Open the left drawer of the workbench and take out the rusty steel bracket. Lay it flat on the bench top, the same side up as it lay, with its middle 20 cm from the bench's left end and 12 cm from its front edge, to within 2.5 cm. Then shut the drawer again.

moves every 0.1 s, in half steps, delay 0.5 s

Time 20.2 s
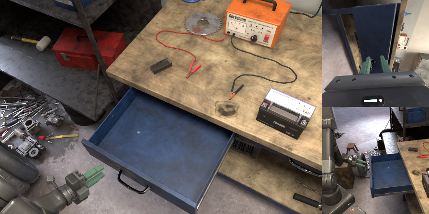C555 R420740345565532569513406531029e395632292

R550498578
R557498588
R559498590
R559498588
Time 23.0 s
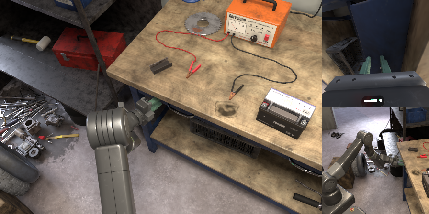C555 R472748429565525572517403519028e448656340

R459482447
R472488464
R487492483
R496496493
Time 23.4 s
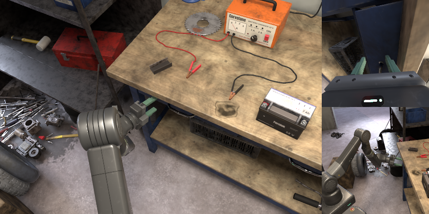C555 R463744419564525572517403519060e440648335

hold
hold
hold
hold
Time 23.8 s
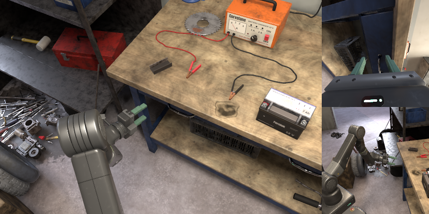C555 R456741410564525572517403519060e435645331

hold
hold
hold
hold
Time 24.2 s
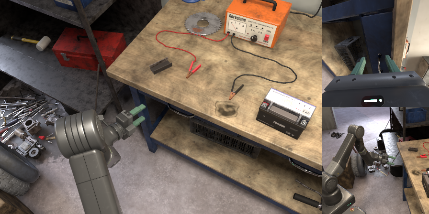C555 R455741409564525572517403519060e435644331

hold
hold
hold
hold
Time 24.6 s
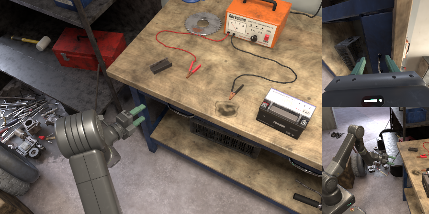C555 R455741409564525572517403519060e435644331

done
